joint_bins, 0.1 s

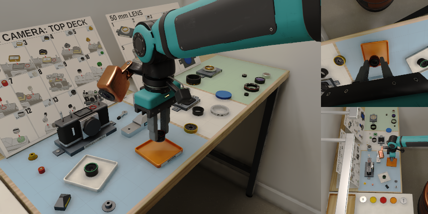R joints 16 2 108 0 70 -15, 635 -162 60, 0 0 -100, 1 100 0, 31. Camera 305 230 419, 56 -67 -49, -77 -64 -1

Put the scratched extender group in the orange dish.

128 128 129 128 127 128 1
